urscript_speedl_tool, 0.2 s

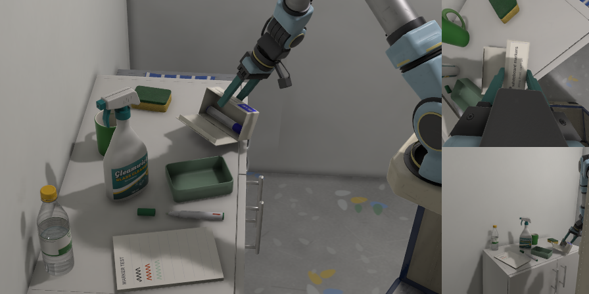R 54 1026 1502, -50 87 5, 69 36 63, 45. Camera 1109, 2 61 79, 100 -3 0

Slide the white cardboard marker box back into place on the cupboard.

speedl(in_tool([0.012, 0.000, 0.008, 0.33, 0.19, 0.56]), a=5)
rq_move(119)
